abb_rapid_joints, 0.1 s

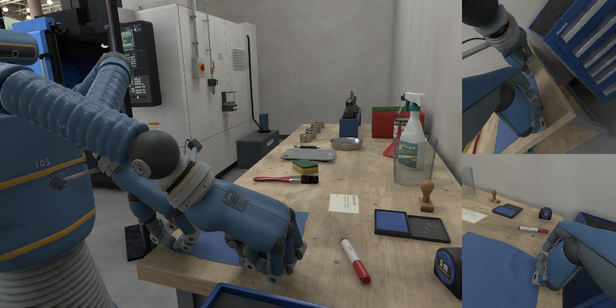R joints 110 6 15 45 3 -24 -3, 1009 -177 3, 6 30 -95, 100 -1 6, 0, tips 30 62 175, 34 84 179, 11 70 109, -18 65 96. L joints 112 -19 52 58 -90 -66 74, 790 -169 7, 4 27 -96, -100 1 -4, 0, tips 29 -61 176, 34 -85 178, 11 -70 109, -18 -65 97. Torso joints 187. Camera 1174 -692 368, -40 88 -24, 91 40 -7
T_ROB_R: MoveAbsJ [109.5,5.5,15.4,45.3,3.3,-24.2,-2.8], vmax, fine, tool0;
T_ROB_R: g_MoveTo 0.0;
T_ROB_R: Set_thumb [30.0,62.4,175.5];
T_ROB_R: Set_index [33.9,84.0,178.8];
T_ROB_R: Set_middle [11.1,69.5,108.7];
T_ROB_R: Set_ring [-18.2,65.2,96.1];
T_ROB_L: MoveAbsJ [112.3,-19.4,51.6,57.8,-90.3,-65.7,73.8], vmax, fine, tool0;
T_ROB_L: g_MoveTo 0.0;
T_ROB_L: Set_thumb [29.5,-61.1,176.2];
T_ROB_L: Set_index [33.5,-85.2,178.4];
T_ROB_L: Set_middle [11.1,-69.6,109.0];
T_ROB_L: Set_ring [-18.4,-65.3,96.6];
Set_torso [186.6];

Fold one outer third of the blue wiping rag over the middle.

T_ROB_R: MoveAbsJ [112.4,2.7,12.1,47.6,2.7,-23.0,0.4], vmax, fine, tool0;
T_ROB_R: Set_thumb [30.3,67.8,173.4];
T_ROB_R: Set_index [35.3,76.5,174.9];
T_ROB_R: Set_middle [11.1,69.5,103.7];
T_ROB_R: Set_ring [-18.2,66.1,92.2];
T_ROB_L: MoveAbsJ [115.1,-14.9,52.9,63.8,-90.2,-62.5,76.9], vmax, fine, tool0;
T_ROB_L: g_MoveTo 0.3;
T_ROB_L: Set_thumb [30.3,-69.1,173.2];
T_ROB_L: Set_index [34.7,-78.3,175.4];
T_ROB_L: Set_middle [11.1,-69.6,104.0];
T_ROB_L: Set_ring [-18.4,-66.2,92.5];
